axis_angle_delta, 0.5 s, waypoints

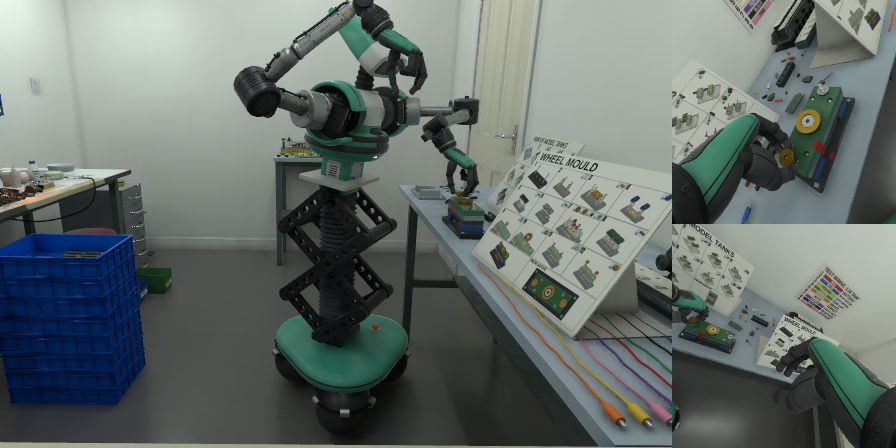R 334 -345 1202, 1 0 -100, 97 26 1, 24, tips 15 27 125, 23 66 126, 6 67 125, -10 40 66, -21 39 59. L 416 -25 906, 1 1 -100, -99 11 0, 23, tips 16 -27 124, 23 -64 125, 6 -64 125, -10 -40 66, -21 -39 59. Base. Camera 743 -1418 1164, -47 84 -26, 87 49 2

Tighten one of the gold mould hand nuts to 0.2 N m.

right position: 0.0 0.1 0.0; rotation: -0.94 -0.32 0.13 0.1; gripper: 2.4; thumb: 0.0 0.0 0.0; index: 0.0 0.0 0.0; middle: 0.0 -0.1 0.0; ring: 0.0 0.0 0.0; little: 0.0 0.0 0.0
left position: 0.0 0.2 0.0; rotation: 0.01 0.00 -1.00 53.5; gripper: 0.2; thumb: 0.2 -3.5 -1.4; index: -0.2 1.5 -0.6; middle: -0.1 1.7 -0.8; ring: 0.0 0.0 -0.5; little: 0.1 -0.1 -0.4
base: 0.0 0.0 0.0
